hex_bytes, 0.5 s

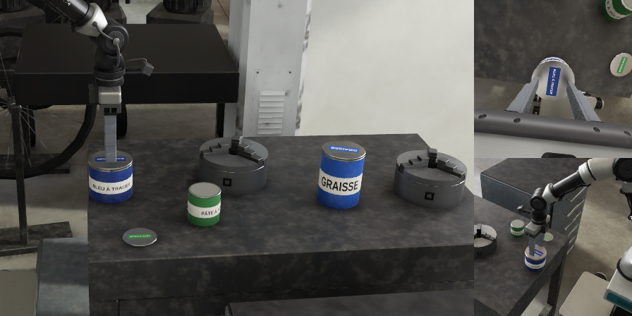R -249 785 1651, 0 100 0, 17 0 -99, 62. Camera 900, 2 43 90, 100 -6 0

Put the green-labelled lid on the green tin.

8E2B3A730800800800376
